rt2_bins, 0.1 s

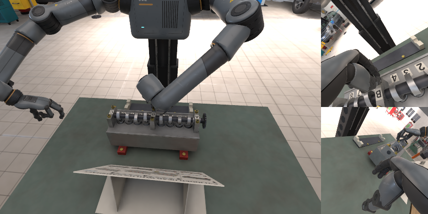R 474 -458 186, 1 0 -100, -34 94 0, 72, tips 17 2 124, 28 91 125, 6 91 125, -13 40 67. L 388 4 193, 0 0 -100, 98 18 0, 0, tips 22 -42 122, 24 -55 124, 6 -57 124, -13 -42 57. Base. Camera 912 86 704, -72 -8 -69, -9 100 -2

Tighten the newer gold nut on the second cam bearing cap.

0 128 128 128 127 128 128 64 128 128 128 128 128 128 128 128 128 128 128 128 128 127 128 128 128 87 255 128 128 128 128 128 128 128 128 128 128 128 128 128 128 128
